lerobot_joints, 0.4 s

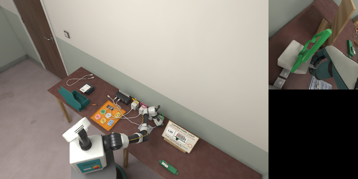R joints 14 46 60 20 -98 122, 292 -665 48, 11 7 -99, -79 -59 -13, 5, tips 12 37 124, 23 58 126, 5 57 125, -10 43 56, -22 42 51. Torso joints 412. Base. Camera -477 -151 1617, 62 -19 -76, -24 -97 4
{"j1.pos": 14.1, "j2.pos": 46.3, "j3.pos": 60.1, "j4.pos": 19.5, "j5.pos": -98.0, "j6.pos": 122.0, "grip.pos": 6, "thumb_x.pos": 12.1, "thumb_y.pos": 36.8, "thumb_z.pos": 124.3, "index_x.pos": 23.3, "index_y.pos": 57.7, "index_z.pos": 125.5, "middle_x.pos": 5.2, "middle_y.pos": 56.7, "middle_z.pos": 125.0, "ring_x.pos": -10.0, "ring_y.pos": 43.1, "ring_z.pos": 55.7, "little_x.pos": -21.9, "little_y.pos": 41.5, "little_z.pos": 50.9, "t1.pos": 412.0, "forward.pos": 0.0, "left.pos": 0.0, "turn_left.pos": 0.0}

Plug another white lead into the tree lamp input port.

{"j1.pos": 15.8, "j2.pos": 46.0, "j3.pos": 58.4, "j4.pos": 18.2, "j5.pos": -96.8, "j6.pos": 121.2, "grip.pos": 0, "thumb_x.pos": 18.5, "thumb_y.pos": 63.7, "thumb_z.pos": 112.5, "index_x.pos": 21.0, "index_y.pos": 44.1, "index_z.pos": 120.0, "middle_x.pos": 5.2, "middle_y.pos": 44.5, "middle_z.pos": 119.1, "ring_x.pos": -10.1, "ring_y.pos": 43.4, "ring_z.pos": 55.6, "little_x.pos": -21.2, "little_y.pos": 40.8, "little_z.pos": 51.6, "t1.pos": 412.0, "forward.pos": 0.0, "left.pos": 0.0, "turn_left.pos": 0.0}
